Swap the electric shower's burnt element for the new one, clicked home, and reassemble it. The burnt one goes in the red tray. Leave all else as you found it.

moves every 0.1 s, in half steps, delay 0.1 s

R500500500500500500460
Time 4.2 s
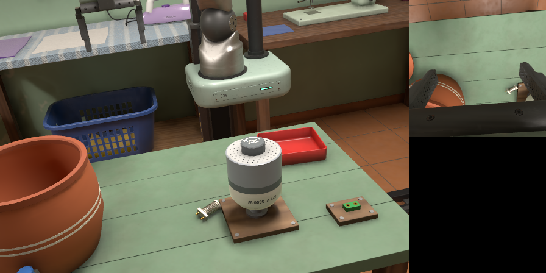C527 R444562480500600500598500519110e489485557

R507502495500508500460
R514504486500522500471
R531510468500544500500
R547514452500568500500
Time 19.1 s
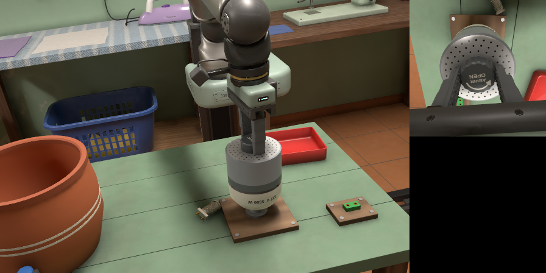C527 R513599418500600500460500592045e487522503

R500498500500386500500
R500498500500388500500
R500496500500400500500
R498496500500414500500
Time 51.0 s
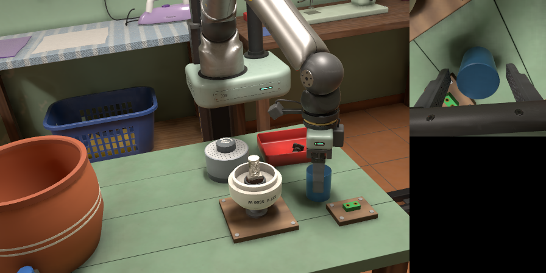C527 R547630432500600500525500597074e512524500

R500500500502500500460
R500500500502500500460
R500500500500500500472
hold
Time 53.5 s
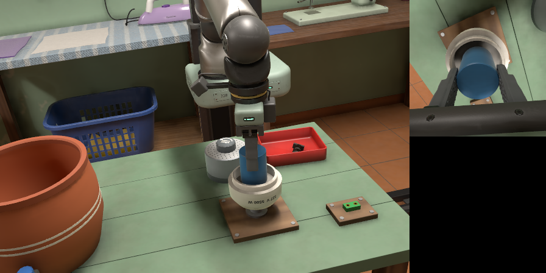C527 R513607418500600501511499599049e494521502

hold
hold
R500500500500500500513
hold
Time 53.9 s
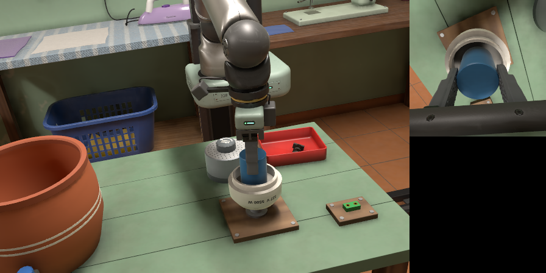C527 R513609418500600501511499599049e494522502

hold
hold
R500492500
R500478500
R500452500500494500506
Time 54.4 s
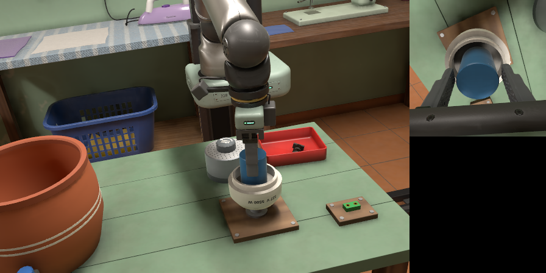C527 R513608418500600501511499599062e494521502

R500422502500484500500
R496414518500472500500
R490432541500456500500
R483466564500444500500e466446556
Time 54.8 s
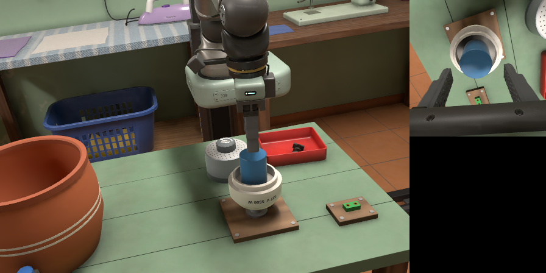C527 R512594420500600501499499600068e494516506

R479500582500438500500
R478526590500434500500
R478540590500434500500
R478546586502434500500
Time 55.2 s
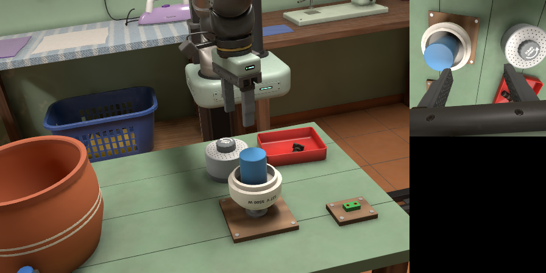C527 R508592437500600500454500589068e486504520

R478548584502434500500
R479554580500438498500
R482562572500444498500
R487558551502460500500
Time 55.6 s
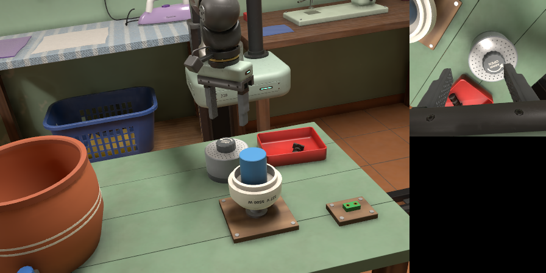C527 R503603455500600500417500556068e480498530

R494546525502482500500
R497528508500494500500
R500512500
hold
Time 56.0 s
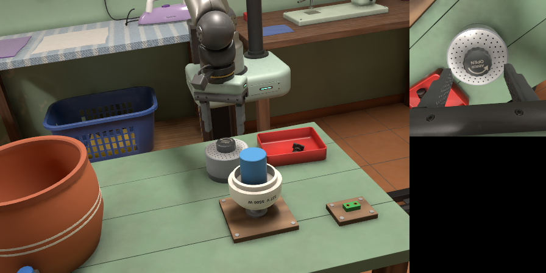C527 R500613462500600500408500539068e477499530

R500500500
hold
R500504500
R500514500
R500528500
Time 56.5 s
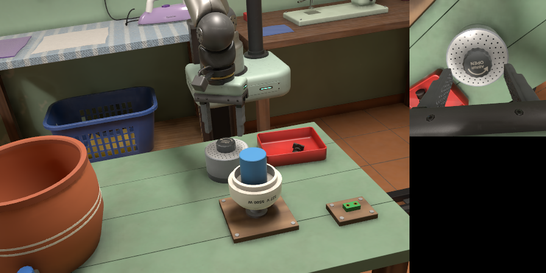C527 R501613462500600500408500539068e477499530

R502540500
R500538498
R500528500
R500516500
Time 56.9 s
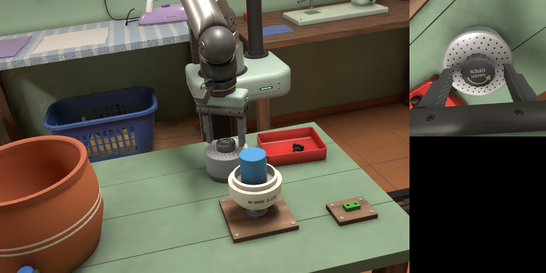C527 R501621462500600500408500539068e476503526

R500508500
hold
hold
R500498500500500500460
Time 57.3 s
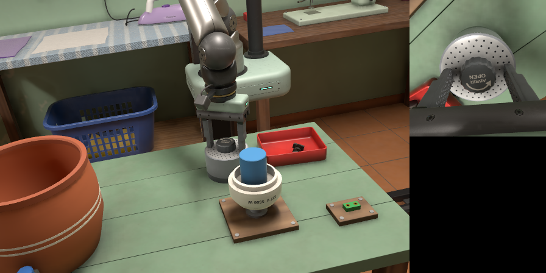C527 R501623462500600500408500539068e476504524

R500500500500500500460
R500500500500500500478
hold
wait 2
R500486500
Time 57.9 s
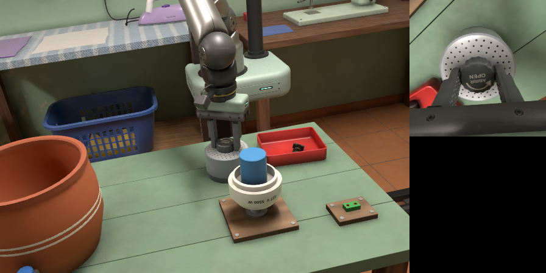C527 R501623462500600500408500539045e476503524

R500468500
R501442496500496500500
R504418488500490500500
R508402473500482500500
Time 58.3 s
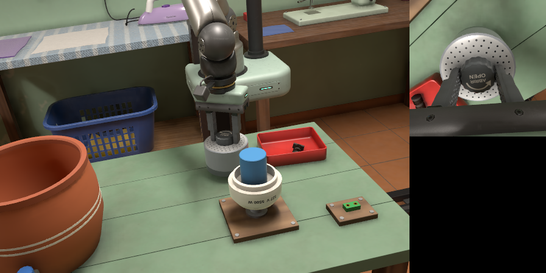C527 R501616462500600500407500538045e477501528

R512398453500476500500
R517404434500474500500
R521414422500472500500
R522426412500472500500
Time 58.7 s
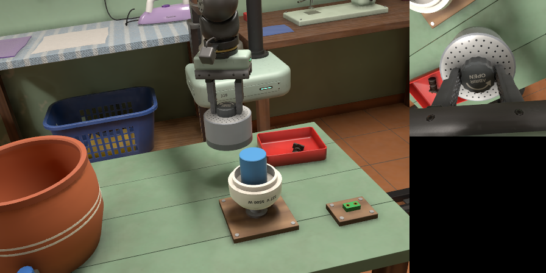C527 R504594452500600500402500522045e478499531

R525434407500474500500
R526448401500474500500
R524464400500474500500
R519502418500478500500
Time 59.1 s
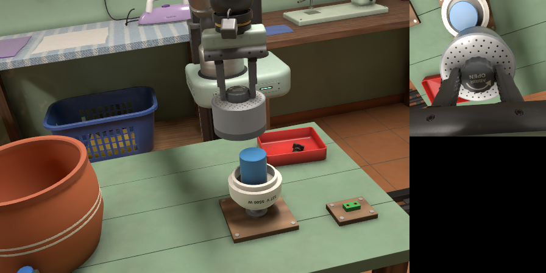C527 R509579432500600501400500501045e481508517

R516540442498482500500
R509570467498488500500
R502584486498494502500
R501568496
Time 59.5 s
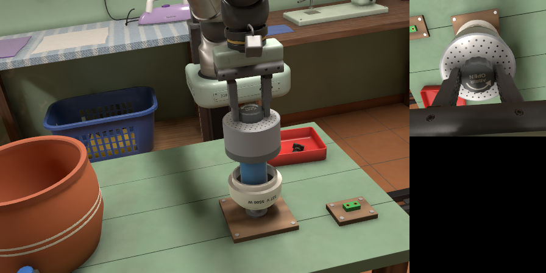C527 R513586419500600501401500487045e485521504

R500540500
R500526502
R498518500
R500510500
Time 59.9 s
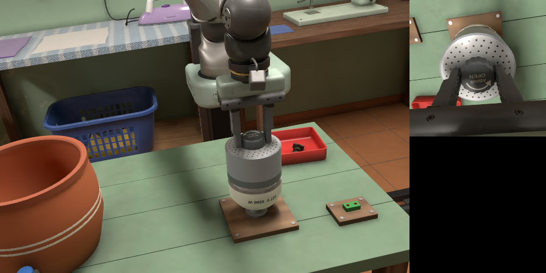C527 R513597418499600500401499486045e484523503

hold
hold
R500502500500518500500e496504499
R500502500500538500500
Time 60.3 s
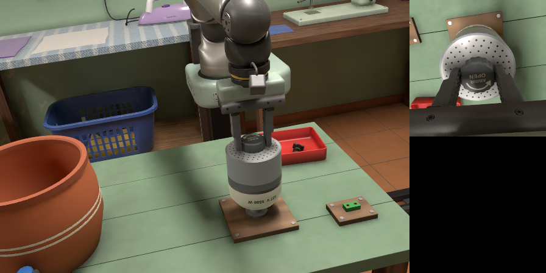C527 R513599418499600500401499488045e484524502

R500502500500560500500
R500502500500580500500
R500502500500594500500
R500502500500604500500
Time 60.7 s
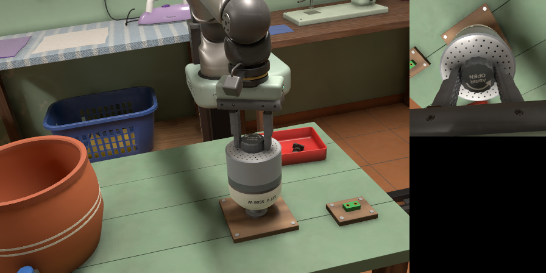C527 R513599418500600500408499538045e486523503

R500502500500608500500
R500502500500608500500
R500502500500608500500
R500502500500610500500
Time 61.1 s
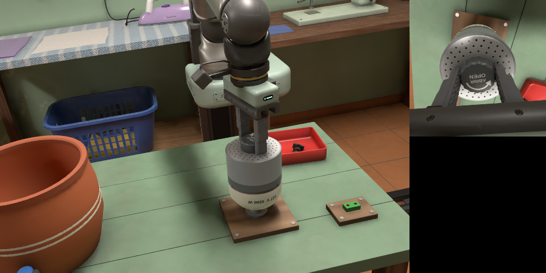C527 R513599418500600501465499594045e491520503

R500502500500610500500
R500502500500608500500
R500502500500608500500
R500502500500608500500
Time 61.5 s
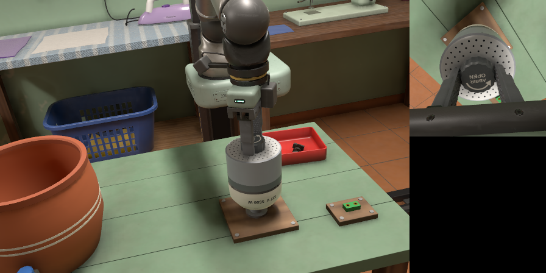C527 R513599418501600500546499589045e496518504

R500502500500608500500
R500502500500610500500
R500502500500610500500
R500502500500608500500e518498500
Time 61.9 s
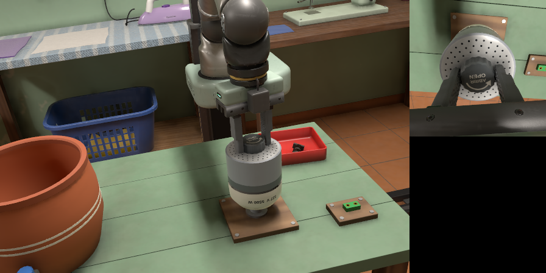C527 R513599418501600500597499525045e502517505

R500502500500608500500
R500502500500610500500
R500502500500610500500
R500502500500608500500
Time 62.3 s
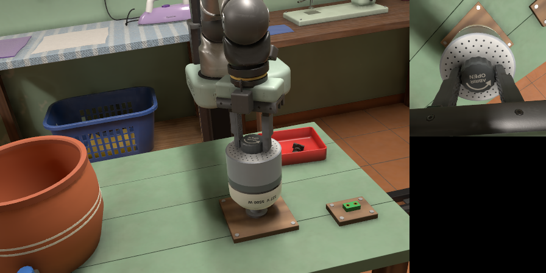C527 R513599418500600499583499445045e506516506

R500502500500608500500
R500502500500608500500
R500502500500608500500
R500502500500608500500
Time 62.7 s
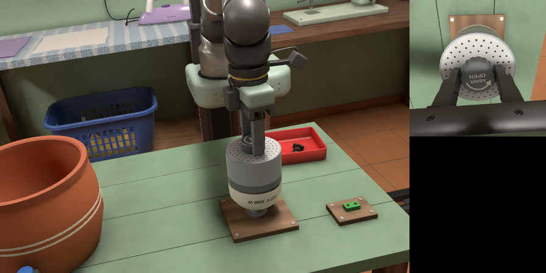C527 R513599418500600499516499401045e512516506

R500502500500608500500
R500502500500610500500
R500502500500608500500
R500502500500606500500
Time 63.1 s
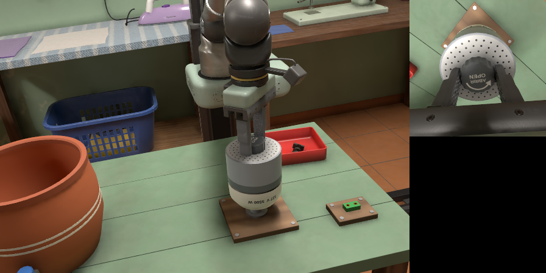C527 R513599418499600500437499422045e518518506

R500502500500600500500
R500502500500588500500
R500502500500568500500
R500502500500546500512
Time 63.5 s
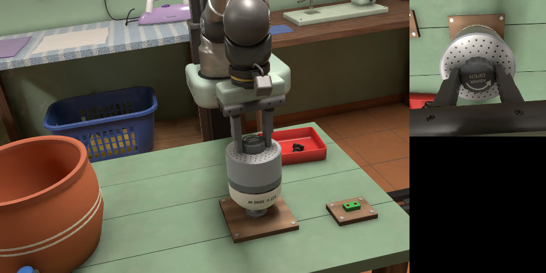C527 R513599418499600500403499476045e523519506

R500502500500524500500
R500500500500508500500
R500500500
hold
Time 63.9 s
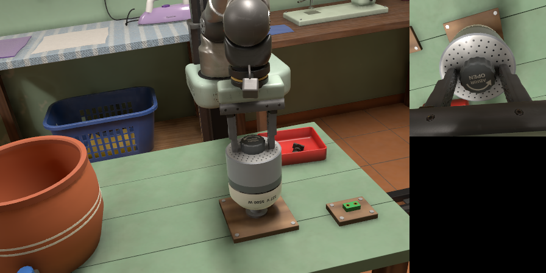C527 R513600418499600500400499498057e524520505

hold
R500498500500476500500
R500498500500448500500
R498498500500420500500
R500500500500400500500
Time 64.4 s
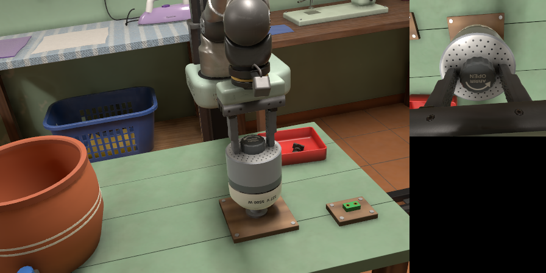C527 R513599418499600500404499471057e523520506

R500500500500390500500
R500500500500388500500
R500500500500386500500
R500500500500386500500e466492499
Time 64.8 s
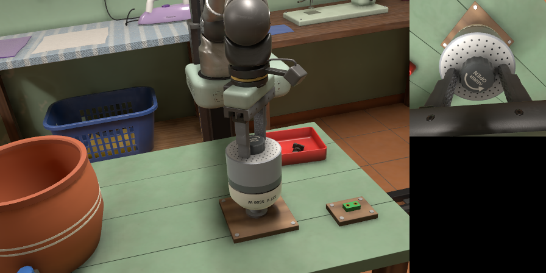C527 R513599418499600500457499410057e518518506

R500500500500386500500
R500500500500386500500
R502500500502386500500
R500500500502386500500
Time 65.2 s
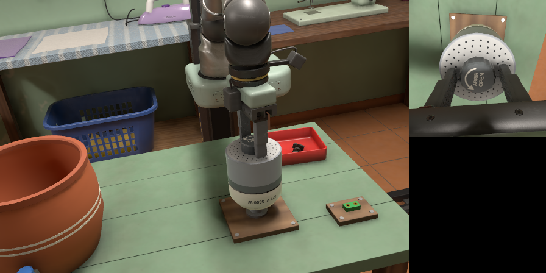C527 R513599418500600499542499409057e511516506

R498500500500388500500
R500500500500388500500
R500500500500386500500
R500500500500386500500
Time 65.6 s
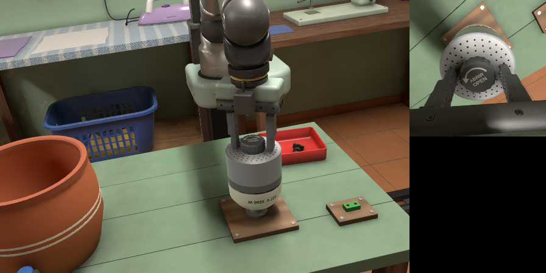C527 R513599418500600499596500474057e506516505

R500500500500386500500
R500500500502386500500
R500500500502386500500
R500500500500386500500
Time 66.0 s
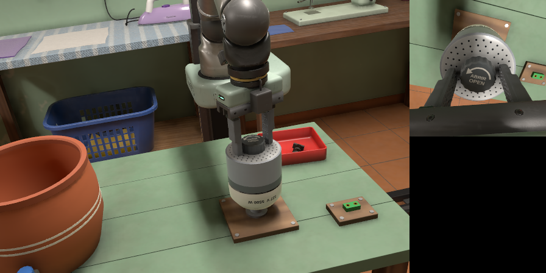C527 R513599418500600500582500557057e500517505

R500500500500386500500
R500500500500386500500
R500500500500386500500
R500502502500388500500
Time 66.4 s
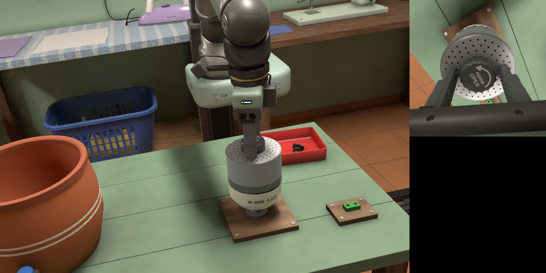C527 R513599418500600500509500600057e495519504

R500502500500388500500e468512496
R500500500500386500500
R498500500500386500500
R502500500500388500500
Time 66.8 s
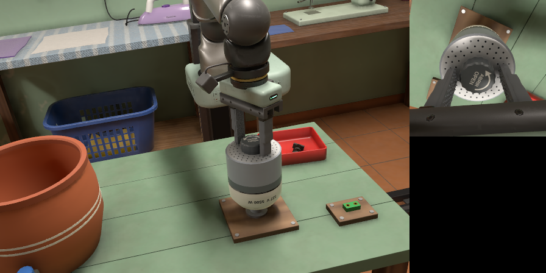C527 R513599418500600500429499571057e489521503

R500500500500394500500
R500500500500404500500
R500500500500424500500
R500500500500442500500
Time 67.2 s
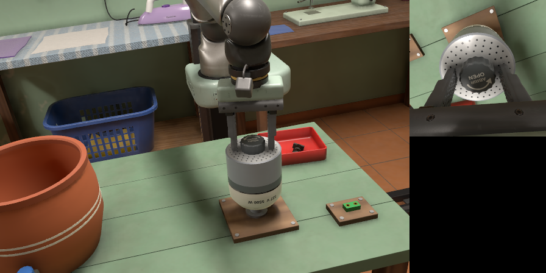C527 R513599418499600500400499502057e485523502

R498500500500462500500
R500500500500478498469
R500500500500490500500
hold
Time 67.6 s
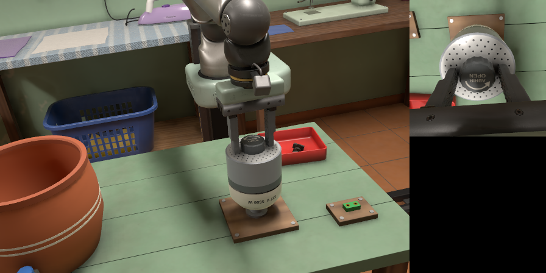C527 R513599418500600500403500476045e483525502

hold
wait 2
R500502500500520500500
R500502500500544500500
R500502500502568500500
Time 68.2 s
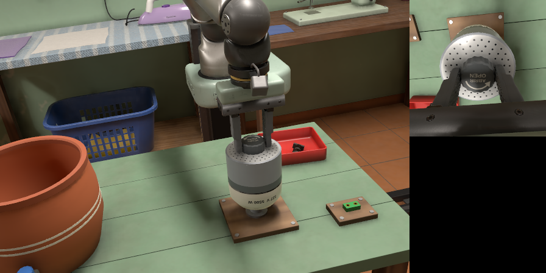C527 R513599418500600500401500487044e483524502

R500502500502588500500
R500502500500602500500
R500502500500606500500
R500502500500608500500
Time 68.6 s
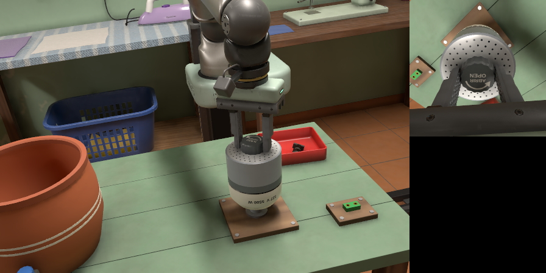C527 R513599418500600500415500553044e487522503

R500502500500608500500e516494500
R500502500500608500500
R500502500500606500500
R500502500500608500500
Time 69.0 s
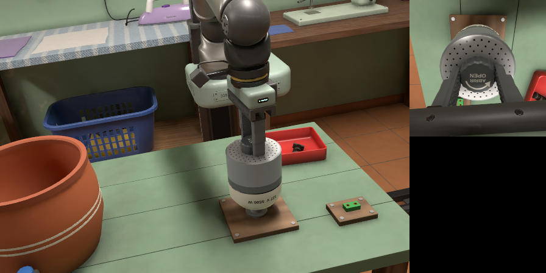C527 R513599418500600500481500598044e491520504

R500502500500608500500
R500502500500608500500
R500502500500608500500
R500502500500608500500
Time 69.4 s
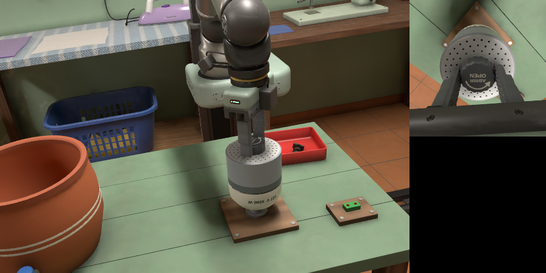C527 R513599418500600500559500580044e497518504

R500502500500608500500
R500502500500606500500
R500502500500606500500
R500502500500608500500
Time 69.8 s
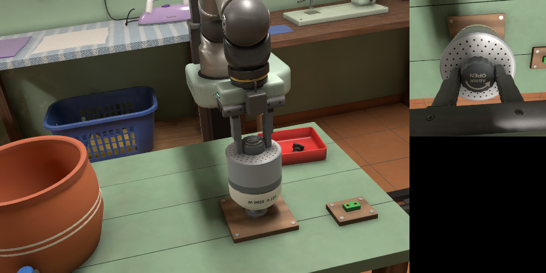C527 R513600418500600500599500511044e502517505

R500502500500608500500
R500502500500608500500
R500502500500608500500
R500502500500606500500
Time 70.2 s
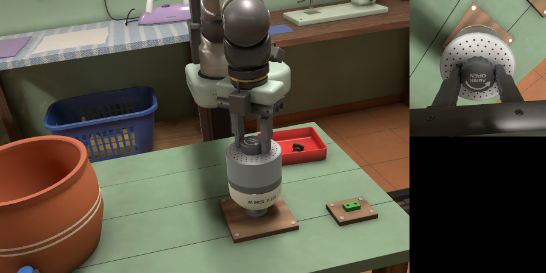C527 R513600418500600500575500434044e508517505

R500502500500608500500
R500502500500608500500
R500502500500606500500
R500502500500608500500
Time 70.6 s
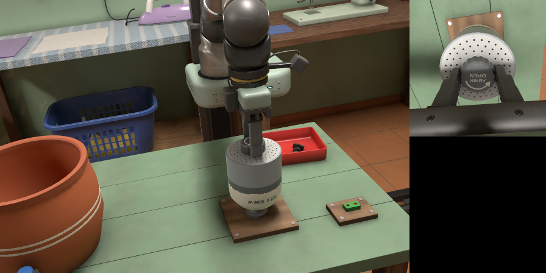C527 R513600418500600500503500400044e513517506

R500502500500606500500
R500502500500596500500e516504500
R500502500500586500500
R500502500500572500500
